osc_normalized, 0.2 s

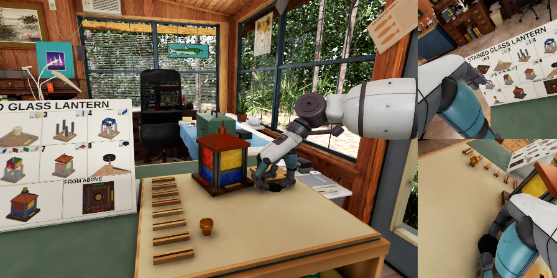R 682 -459 9, 1 2 -100, 34 94 2, 19, tips 24 30 133, 25 85 135, 8 54 86. L 739 171 348, 0 0 -100, -100 0 0, 119, tips 22 14 152, 30 -130 154, 6 -130 154. Base. Camera 319 20 311, 79 -55 -26, -57 -82 0

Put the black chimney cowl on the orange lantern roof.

[0.000, 0.001, 0.005, 0.000, 0.000, 0.000, 0.92, 0.000, 0.000, 0.000, 0.000, 0.000, 0.000, 0.000, 0.001, -0.009, 0.000, 0.000, 0.000, 0.000, 0.000, 0.000, -1.00, 0.000, 0.000, 0.000, 0.000, 0.000, 0.000, 0.000, 0.000, 0.000, 0.000, 0.000, 0.000]
